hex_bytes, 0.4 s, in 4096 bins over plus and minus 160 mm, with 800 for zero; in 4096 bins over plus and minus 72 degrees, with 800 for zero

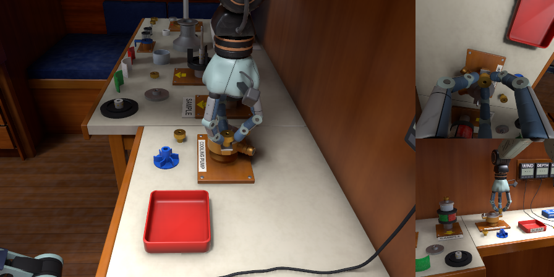R 43 315 483, 0 100 -1, -96 0 27, 24, tips 0 -21 146, 18 10 147, -16 10 147. Camera 410, 1 56 83, 100 -2 0

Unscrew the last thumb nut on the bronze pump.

8007FE7FE7F87FCD4CCEA80080080080F80D8027E1808805
